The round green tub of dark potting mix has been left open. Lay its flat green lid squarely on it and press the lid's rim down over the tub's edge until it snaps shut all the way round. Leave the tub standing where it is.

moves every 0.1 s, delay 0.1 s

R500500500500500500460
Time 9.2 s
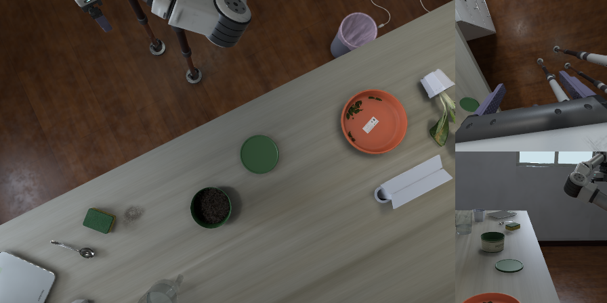C584 R418685361497600500455499589110e501660339

R503502496499500501460
R508504489497500503460
R515507479494499506500
R520511470491499509460
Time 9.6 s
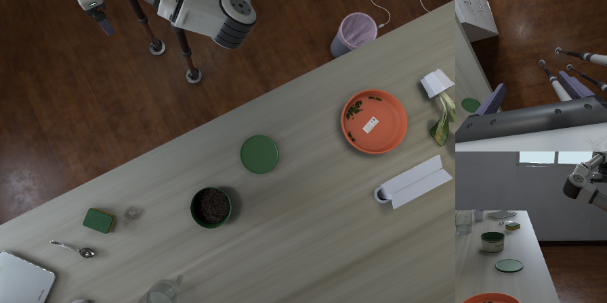C584 R420686358494600496455500589100e504661339

R523513466489500512460
R522512467487501514473e553517507
R520510469487501514500e553515512
R518509471487502513500
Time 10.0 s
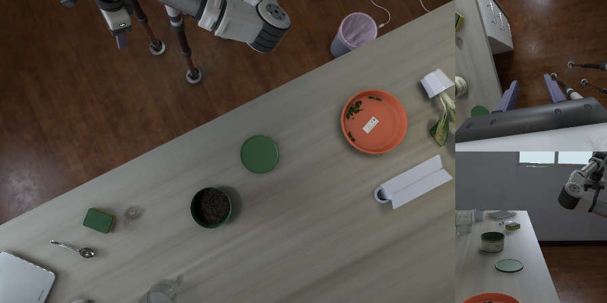C584 R429692343475595479454507589052e524668339

R517509472487503513500
R517508474487503514500
R516508476487503514500
R516508477487504513500
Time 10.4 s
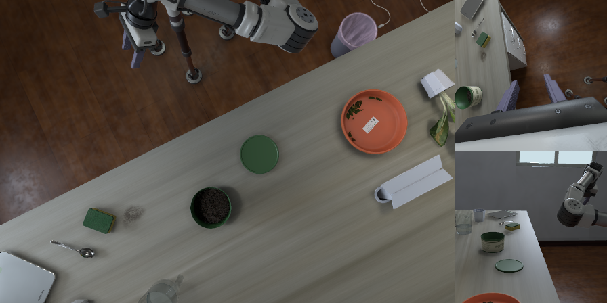C584 R437695331455582464455515588052e544681345

R515507477487504512500
R515506478486504512500
R516506479486503513500e524553526
R516506479486503513500e520557529
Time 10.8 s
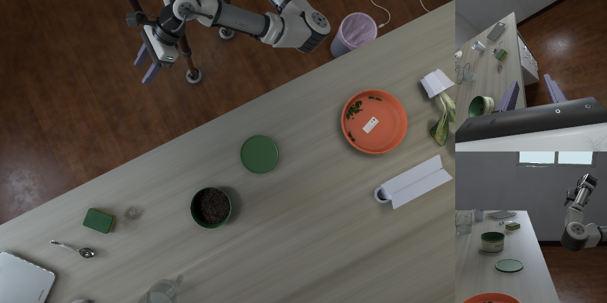C584 R443698321439563452457525587052e558700353

R516506480486503512500e515557531
R516506480486503512500e510556534
R517506481486502513500e504558537
R517506481486501513500e495561537
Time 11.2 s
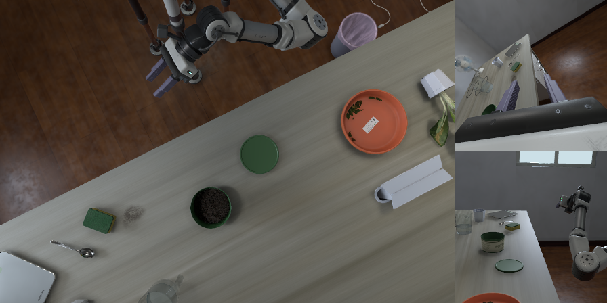C584 R451701312426538444455534583052e565725367

R517506481487500513500e489557536
R518506481487500513500
R519506482487499513500
R520507482487497514500
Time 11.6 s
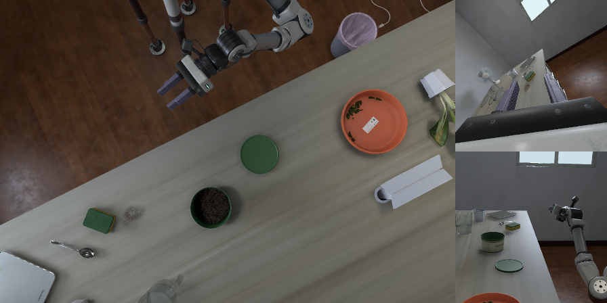C584 R458703304421511439448540575052e562749383

R520507482488496514500
R521507482489495514500
R521507482490494514500
R522507482491493515500
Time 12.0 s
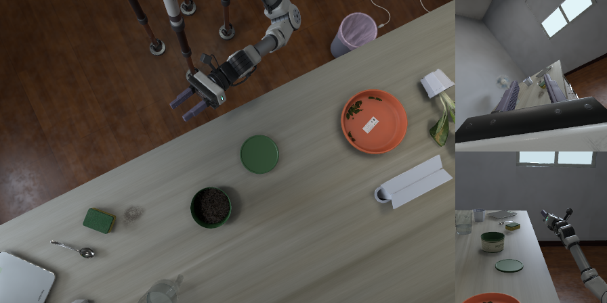C584 R467706296426483435434540564052e555763397

R523507483492491515500
R524508483493489514500
R524509483495488513500
R524509483497487513500
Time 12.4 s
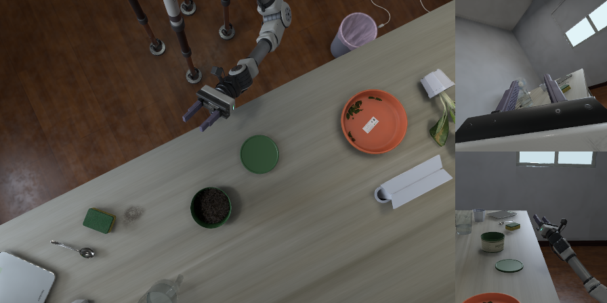C584 R478709289443460428418530549052e548770404

R524509484498486513500e454524509
R524510484500485512500e464516506
R525510485502485511500e486506503
R524510486503485510500e514494497
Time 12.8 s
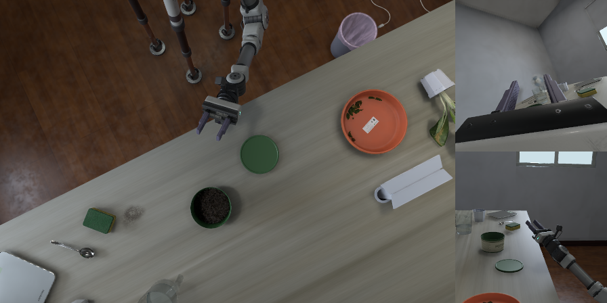C584 R488713281468451419405513530052e529781408

R524510487504484510500e527488493
R524511487506484509500e520490491
R524512487508485508500
R523512487509485507500
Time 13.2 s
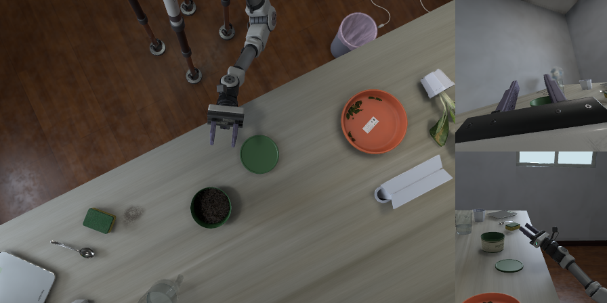C584 R499718275494454411400498507052e536778405

R522512488510485507500
R521512489511485506500
R522512490512486505500
R522512491513486505500
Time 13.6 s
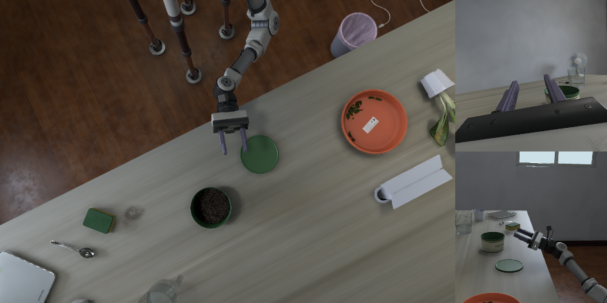C584 R509724270518470407402489484052e538776400

R521512491513487505500
R520513491514488504500
R521513491515488504500
R521512492515488504500
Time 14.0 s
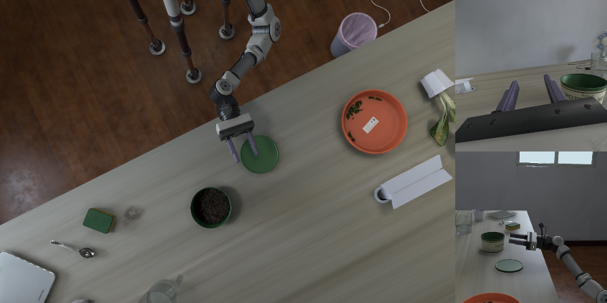C584 R518729266538491408408489463052e538772392

R521512492515489504500
R521513492516490504500
R521513492516491505500
R520514492517492505500
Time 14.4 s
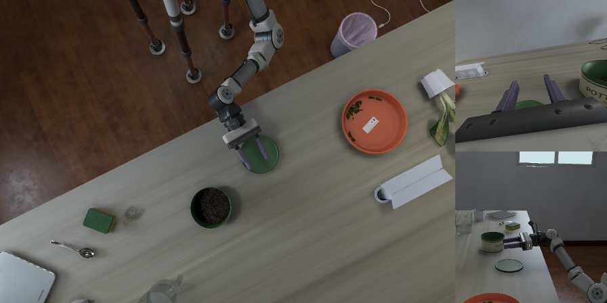C584 R527735262552515416415494447052e540767382

R521514492517493506500
R522514491516494508500
R522514491515495509500
R521514491514497510500
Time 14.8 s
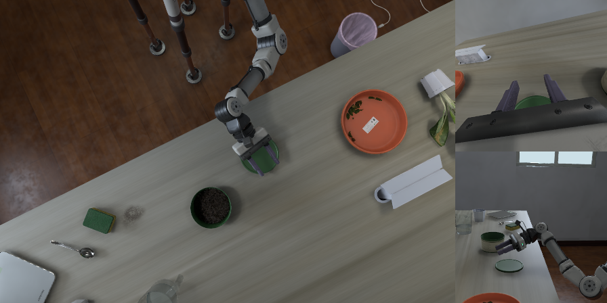C584 R536741258557540428421500438052e541760373

R517511492511498509500
R512508494508499507500
R506504497504500505500
R502501499501500502500
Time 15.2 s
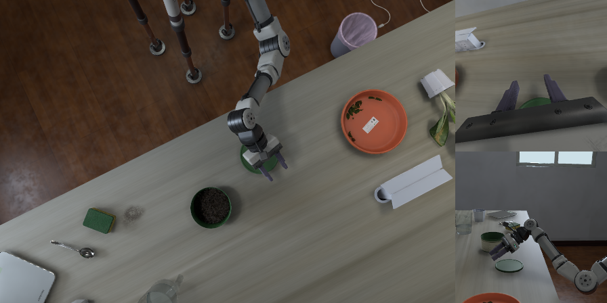C584 R543746255553557437423500436052e543754367

hold
R500500500
hold
Re505496500
Re512490500
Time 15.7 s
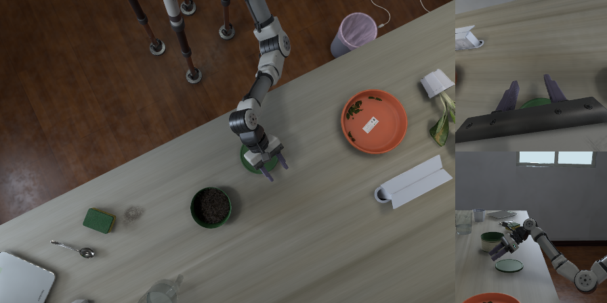C584 R543746255552557437423500436052e543753367

Re515487500
hold
hold
R500500500
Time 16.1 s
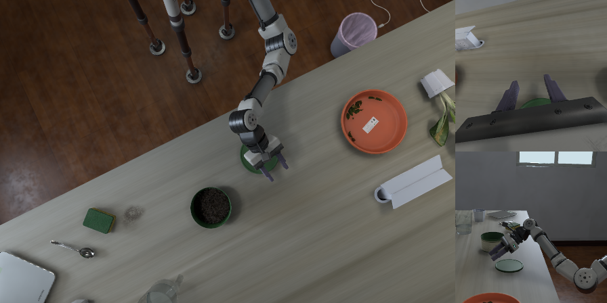C584 R543746255552557437423500436052e548750367

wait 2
R500507500
R500514500
R501520499
R500522500
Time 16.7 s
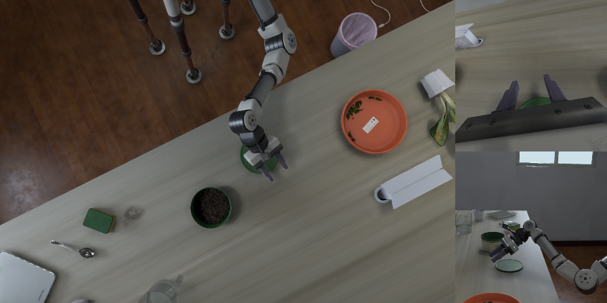C584 R543749255552557437423500436052e547751368

R496521505
R491516511
R483509520
R477503527
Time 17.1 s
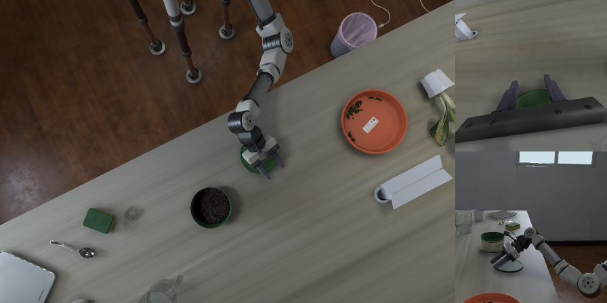C584 R541757257552557437423500436052e546756372

R473503530
R473503531
R473503532
R473503531
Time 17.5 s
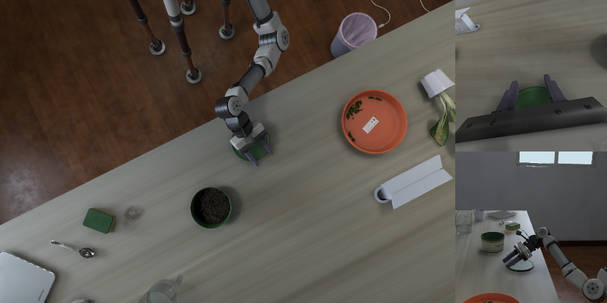C584 R531757270552557436423500437052e543762377

R473503530
R475503529
R481504523501499501500
R486502516501499501474
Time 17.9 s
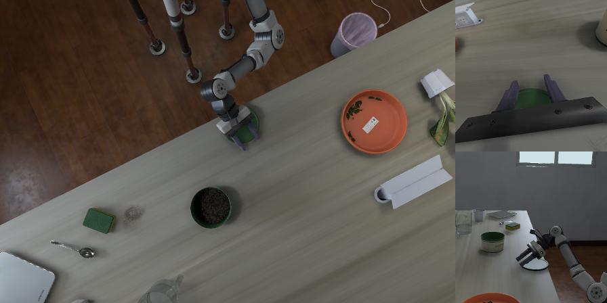C584 R520757283552557436423500437052e540767382

R492495509500499500500
R495487505498499500500
R493480508493498500500
R487478515488497501500
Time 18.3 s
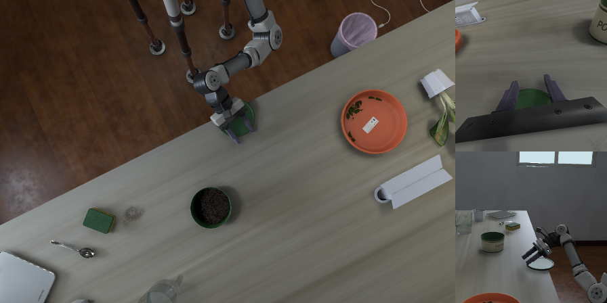C584 R516755287553556436423499436052e538768382

R482483522485496502500
R480490524484496504500e484518519
R481495523484496505500e474524527
R483498521484496507500e467526533
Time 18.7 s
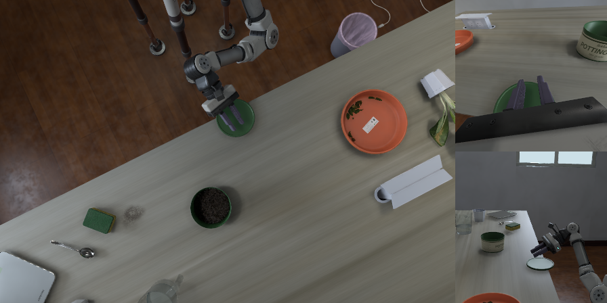C584 R509747296554544429427483434026e534772386

R486499518484496508500e466524536
R488500516485496509500e473517532
R488501515486496510500
R489501515486496510500
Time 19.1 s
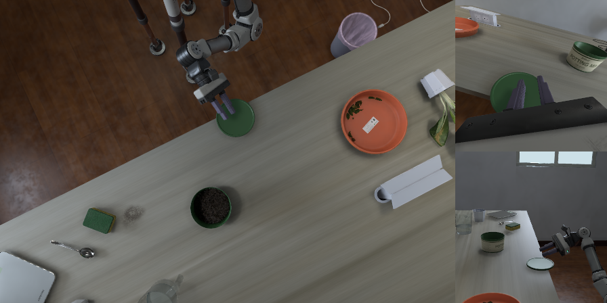C584 R503747304554533423435459436026e521782401

R490502514485496510500
R491502513485496510500
R491503513486497511500
R491503514487497511500
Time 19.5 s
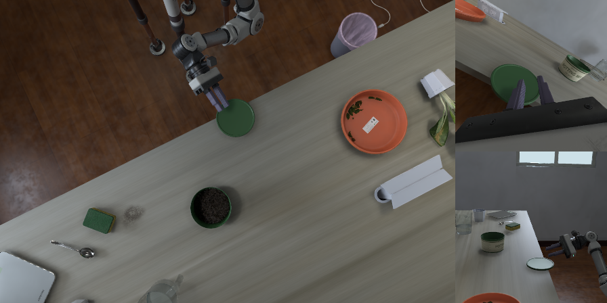C584 R498747310554524420447436445026e524782407

R491502514486497511500
R491502513486496511500
R492503512486496511500
R493505510486497511500
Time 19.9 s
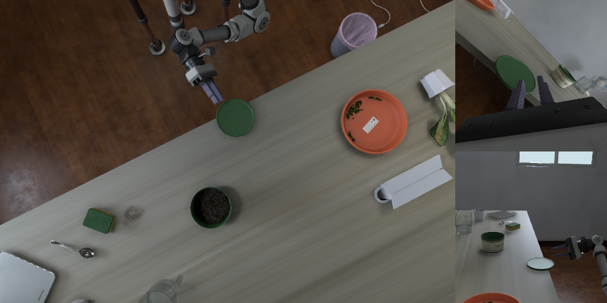C584 R494748317555516418462418458026e529781408

R495507507486498511500
R497509504487498511500
R500512500487498511500
R502514497487498512500
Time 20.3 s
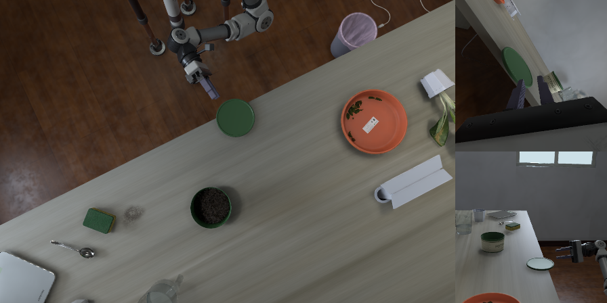C584 R492751320556508418478405476026e532780409

R504515495487499512500
R504514495488500511500
R503511495492500508500
R502507497495499505500
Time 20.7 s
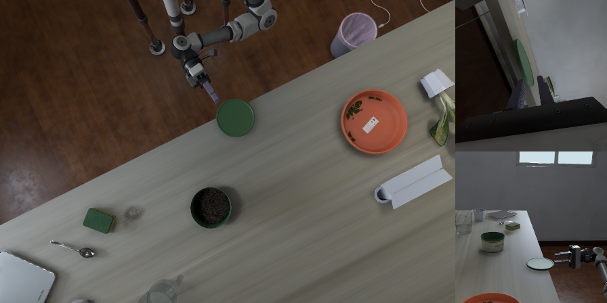C584 R493757318557501418495400495026e536779410

R501504499497499503500
R500501500499500501500
hold
hold
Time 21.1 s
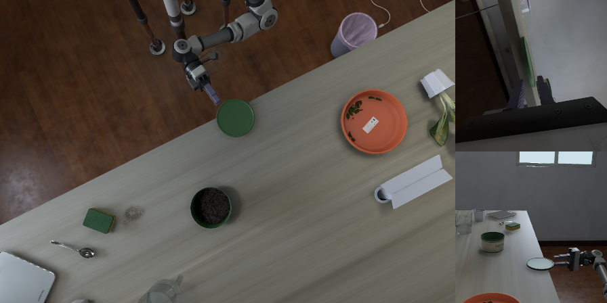C584 R494759317557500418500400500026e536778410

R506500504
R511500508
R512500502
R510500495
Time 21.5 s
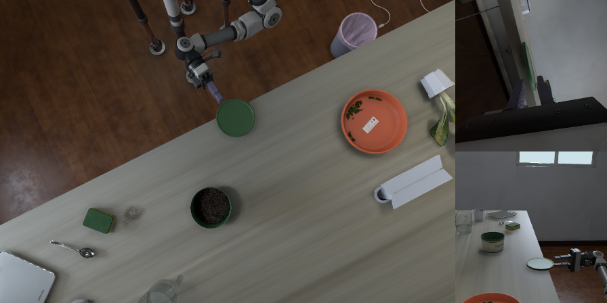C584 R497759319557500418500400500026e540777411

R506500495
R503500498
hold
R500500500500500500474
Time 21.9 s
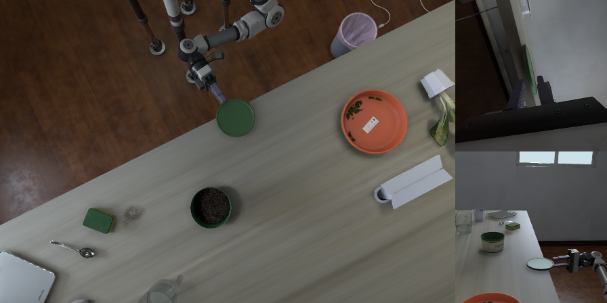C584 R499759318557500418500400500026e542776411

hold
hold
hold
hold
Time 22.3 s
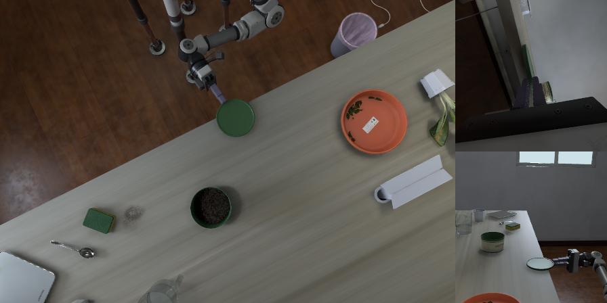C584 R499759318557500418500400500008e542776411

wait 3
R500493498500501500500
R500484495500502500500
R499472491500504500500
R498463487500506500500
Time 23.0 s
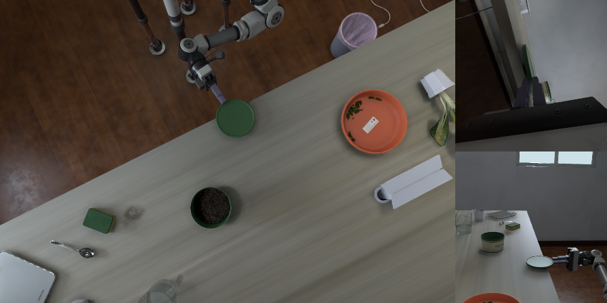C584 R499756317556500417500400500008e541776411

R497459481500508500500e489505494
R497461475500509500500e483506492
R496469467501510500500e481506488
R494478459502511500500e481505484
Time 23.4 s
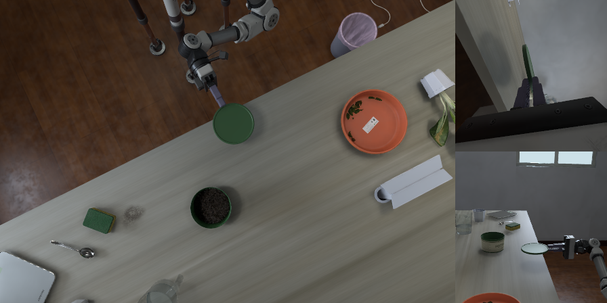C584 R498739308547501412501400499008e536778408

R493488455502511500500e486501480
R492495453502511501500e496495476
R492498452502511501500e506489470
R493498452502511500500e514483467
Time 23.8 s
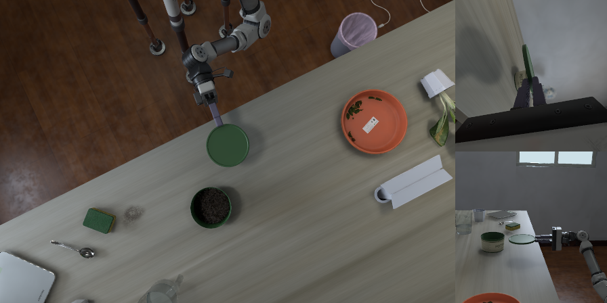C584 R495733290533504406501400496008e530779399

R493498452502511500500e518479466
R493498452503511501500e519476465
R494499451503511501500e517474466
R494498451503511501500e515472468
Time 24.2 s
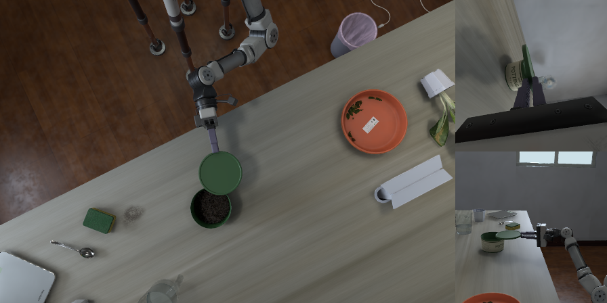C584 R492732269517508402501400492008e536770384

R494498453503510501500e512471470
R494499457502509500500e510473472
R496500467502507500500e507479479
R498500478502505501500
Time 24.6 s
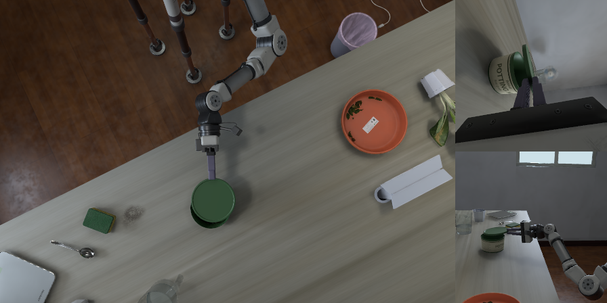C584 R489731249503512401500401488008e541758371

R499499489
R499500496500501500500
hold
hold
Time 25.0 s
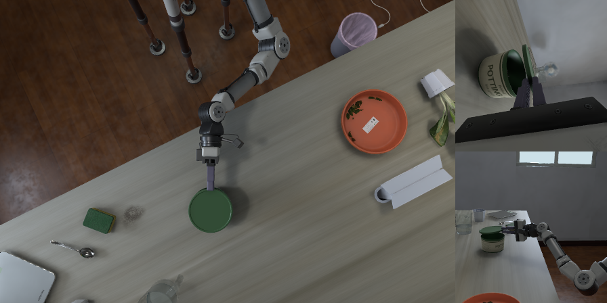C584 R488730243498513401500401487008e542754367

R500507500
R500513501
R499514502499500500500
R499511503
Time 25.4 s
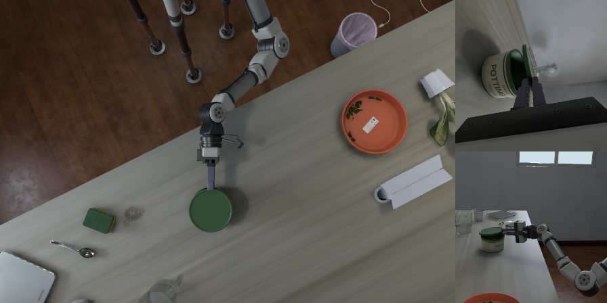C584 R488733243498513401500401487008e542756368

R500507504499500500500
R501504505498500500500
R500506503495500500500
R500509502493500500500
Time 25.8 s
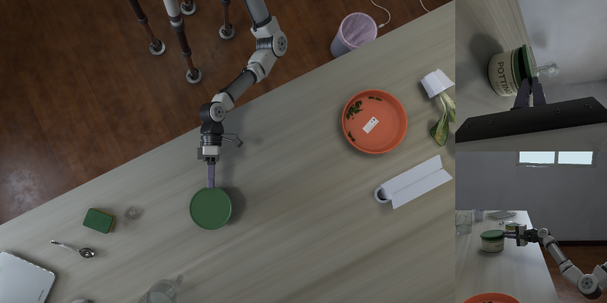C584 R488736244498511401500401489008e541759372

R500510501492500500500
R500513500495500500500
R499507500497500500500
hold
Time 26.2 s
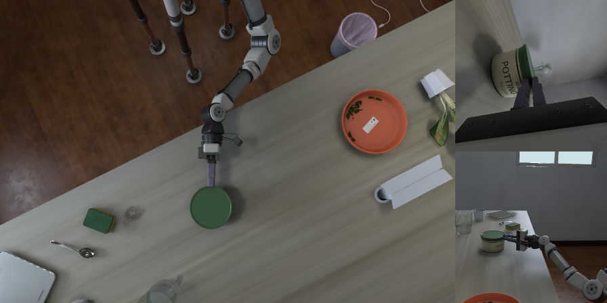C584 R488740245498499400500400501008e536766377

hold
hold
hold
R499499500504499499500
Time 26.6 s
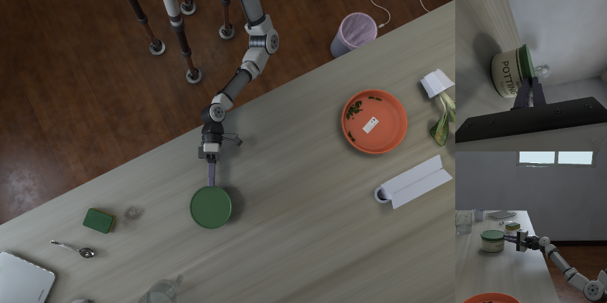C584 R488740245498498400501400502008e535767378

R498495499507497499500
R497489498508494500500
R496487497508491501500
R495491496508491500500
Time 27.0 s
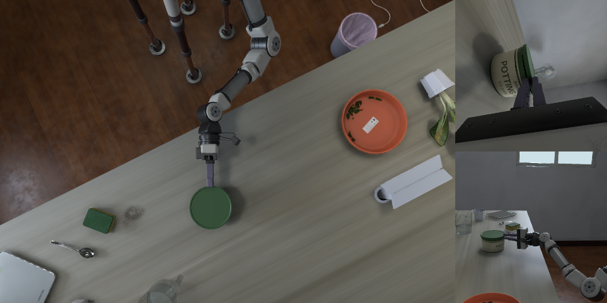C584 R487738245503506400500400494008e536763373

R495497496507491500500
R497500499504494501500
R499501502502498501500
R500502504
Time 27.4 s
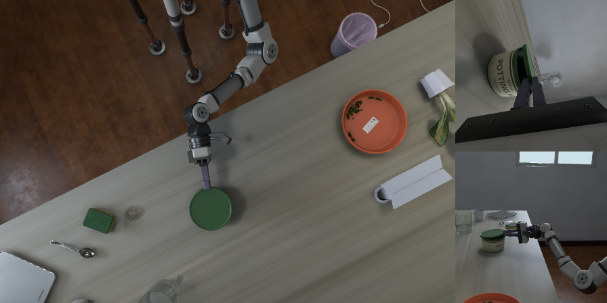C584 R486736243514516402502401484008e532759365

R499503504498500499500
R500506503495500499500
R500510501492500499500
R500510501492500499500
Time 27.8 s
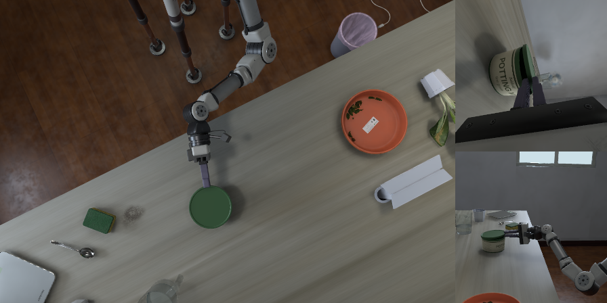C584 R485737245514513402502401487008e532761367

R500512500494500499500
hold
hold
hold
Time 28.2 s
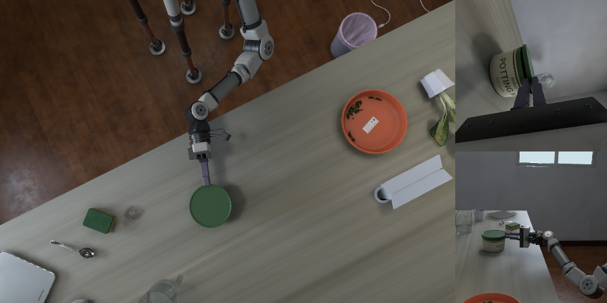C584 R485738246515502401500400498008e530765371

hold
R500504499
R500500500502500500512
R500499501501500500500
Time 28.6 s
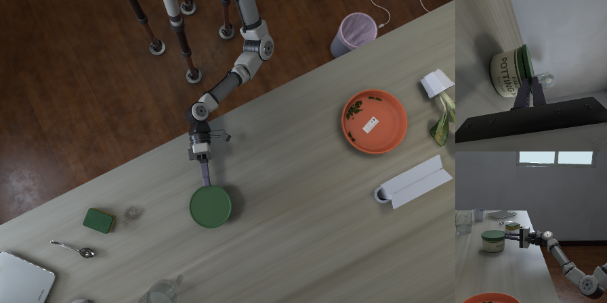C584 R485739245515502401500400498008e530765371

hold
hold
hold
hold
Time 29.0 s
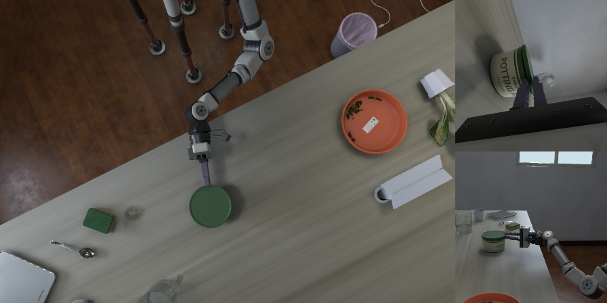C584 R485739246515503401500400497018e530765371

hold
R500500501
R500501501
R500502501
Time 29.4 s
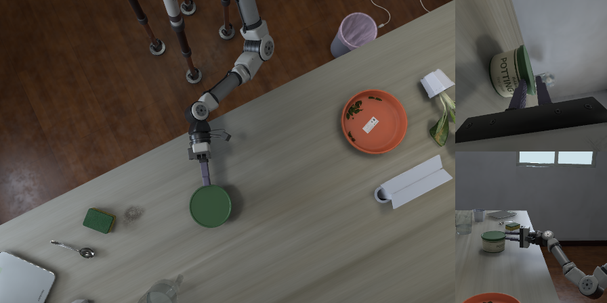C584 R485739246515503401500400497020e530765371

R500503501
hold
hold
hold
R498499506501500500500
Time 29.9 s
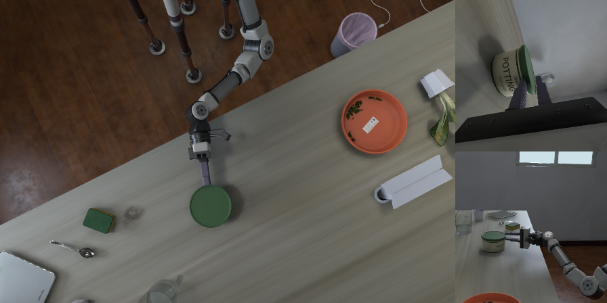C584 R485740246515503401500400497020e530766372

R498496511502500501480e504499502
R499488508507500501500
R501481501512500502500
R501481494515501502500
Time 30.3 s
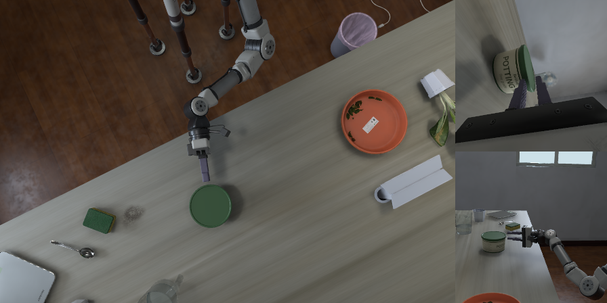C584 R485737249515508401501400492020e532764371

R501485489516502502500
R503492483516503501500
R504498478516505501500
R504504475516506501500
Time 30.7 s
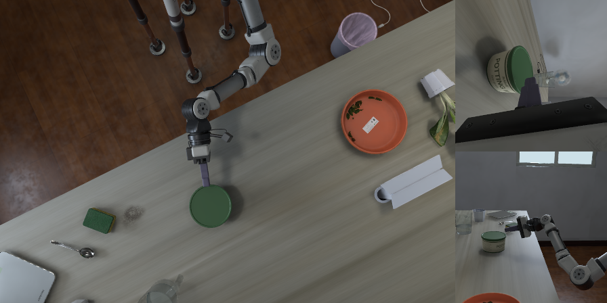C584 R485731245511531406503405469000e534752360

R504506474515506501500
R504506475514506502500
R504506477513506502500
R503505483510504501500
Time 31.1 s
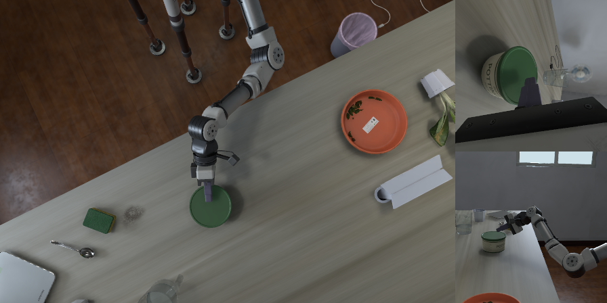C584 R487733233502552414501414448000e534740350

R501503489506502500500
R501501495503501500500
hold
hold
